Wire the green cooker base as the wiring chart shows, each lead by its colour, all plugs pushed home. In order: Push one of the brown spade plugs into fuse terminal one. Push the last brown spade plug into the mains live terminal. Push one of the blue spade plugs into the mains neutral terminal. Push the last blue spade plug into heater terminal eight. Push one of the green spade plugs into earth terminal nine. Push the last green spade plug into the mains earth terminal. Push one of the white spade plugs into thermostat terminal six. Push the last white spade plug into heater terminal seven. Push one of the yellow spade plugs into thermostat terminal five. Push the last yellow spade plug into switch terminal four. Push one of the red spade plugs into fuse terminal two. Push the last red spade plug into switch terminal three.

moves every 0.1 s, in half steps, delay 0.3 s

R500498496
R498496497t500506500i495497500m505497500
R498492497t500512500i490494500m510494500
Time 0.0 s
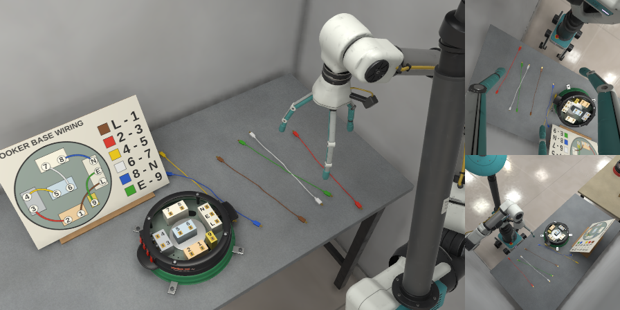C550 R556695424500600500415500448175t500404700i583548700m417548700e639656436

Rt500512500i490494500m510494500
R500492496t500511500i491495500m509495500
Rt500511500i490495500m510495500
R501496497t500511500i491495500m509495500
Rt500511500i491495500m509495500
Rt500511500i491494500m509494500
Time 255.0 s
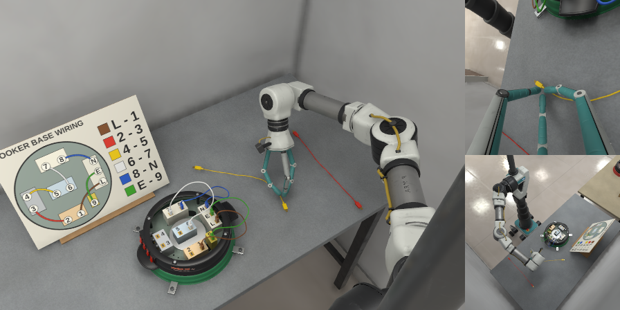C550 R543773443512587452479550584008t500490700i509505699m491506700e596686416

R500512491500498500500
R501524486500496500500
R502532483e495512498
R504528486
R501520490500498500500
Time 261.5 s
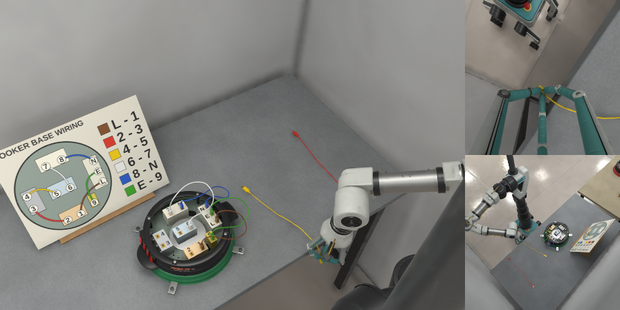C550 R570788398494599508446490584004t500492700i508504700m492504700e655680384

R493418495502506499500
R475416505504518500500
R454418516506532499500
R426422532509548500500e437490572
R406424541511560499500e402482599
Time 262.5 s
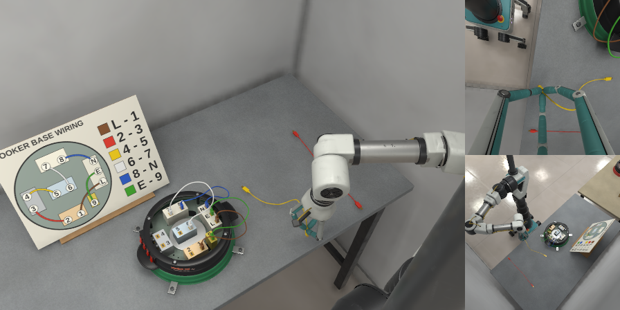C550 R554759406501599517483483597004t500492700i507504700m492504700e644675395

R386426550515574498500i496500499
R388426549516572500500
R387430545516570500500e359460531
R385440528513564499500m503499499e355458519
R382456506513558499500m504499498e355448508
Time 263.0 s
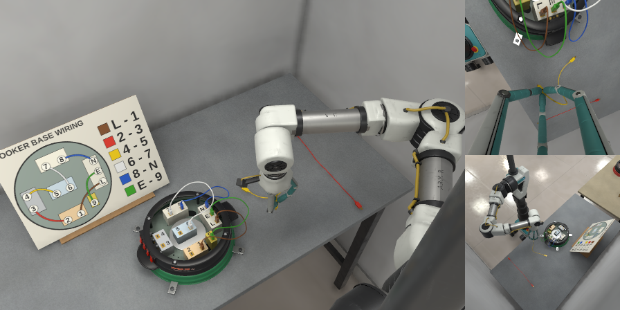C550 R532744418513596523534474590004t500492700i507504700m493504700e613669412

R378474479512550500500e352454498
R377490456511542499500e351456487
R376498441509536500500e353468479
R374502435509534500500m503500499
R373506433507534501500i496500498e357484461
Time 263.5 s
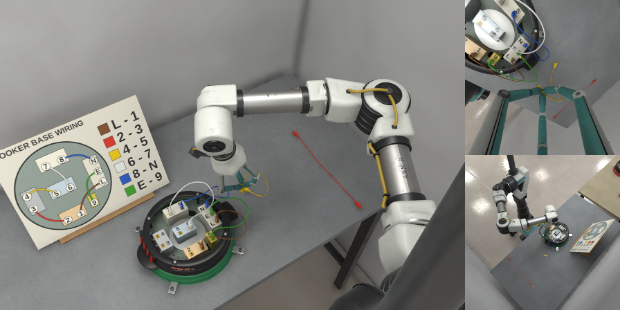C550 R508734421524594523568466565004t500492700i507504700m493504699e581660417

R376508434507534501500e361486452
R385512438507530501500
R401518446507526501500i496499499m504500499
R426532459505518502500
R449546471
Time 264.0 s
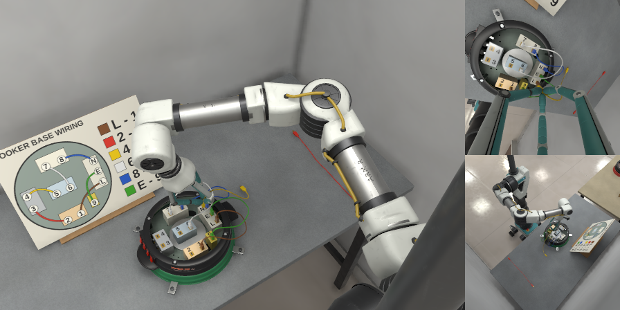C550 R483735409531593521581462544004t500492700i507505699m493504699e549654410

R471556482501504502500
R483556486
R490546490
R493534492501500502500
R495518496m504500500
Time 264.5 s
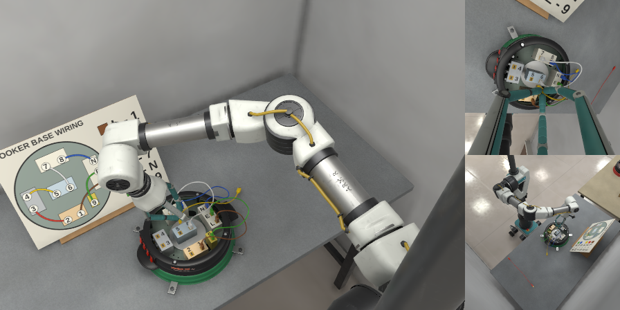C550 R470744402533592520585461535004t500492700i507505699m493504699e532659403

hold
hold
Ri495498499m504499499
hold
hold
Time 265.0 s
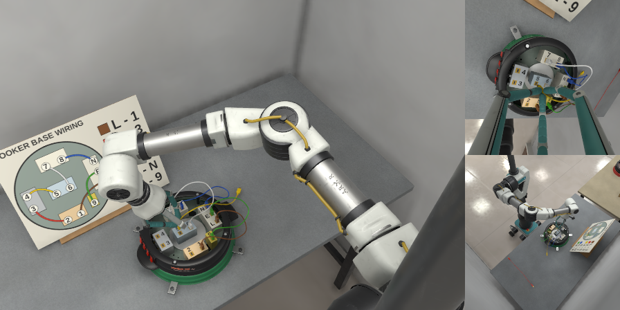C550 R469750401533592520586462535004t500492700i507505699m493504700e530663402

hold
hold
hold
Rm504500498
hold
